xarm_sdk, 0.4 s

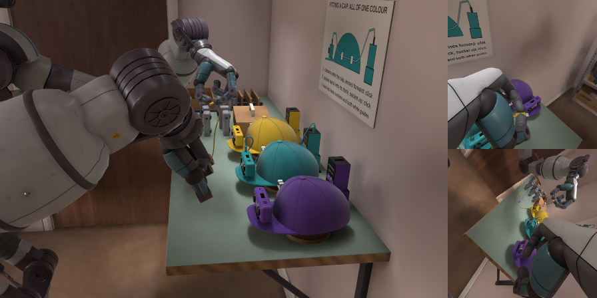R 695 -474 246, 43 1 -90, -1 100 0, 9, tips 24 37 134, 26 80 135, 9 54 93. L 730 -94 290, -22 -53 -82, -92 39 0, 0, tips 25 -44 133, 28 -70 136, 9 -56 79. Base. Camera 669 -1065 573, 9 92 -39, 100 -9 0
right.set_servo_cartesian([695.1, -473.7, 246.0, 179.8, 25.6, -179.7])
right.set_gripper_position(67)
right.move_thumb(24.0, 37.2, 133.5)
right.move_index(26.1, 79.7, 135.2)
right.move_middle(8.7, 54.3, 93.1)
left.set_servo_cartesian([729.9, -94.0, 289.6, -179.7, -34.7, -113.0])
left.set_gripper_position(0)
left.move_thumb(24.6, -43.9, 133.3)
left.move_index(27.7, -70.1, 135.8)
left.move_middle(8.6, -55.6, 78.6)
base.move(0.0, 0.0, 0.0)

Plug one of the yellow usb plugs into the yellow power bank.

right.set_servo_cartesian([695.0, -473.6, 246.1, 179.8, 25.6, -179.7])
right.set_gripper_position(68)
right.move_thumb(24.0, 37.0, 133.5)
right.move_index(26.1, 79.8, 135.1)
right.move_middle(8.8, 54.5, 92.5)
left.set_servo_cartesian([729.8, -94.1, 289.3, -179.7, -34.7, -113.0])
left.set_gripper_position(2)
left.move_thumb(25.5, -49.0, 131.3)
left.move_index(28.5, -65.1, 132.9)
left.move_middle(8.6, -55.6, 79.3)
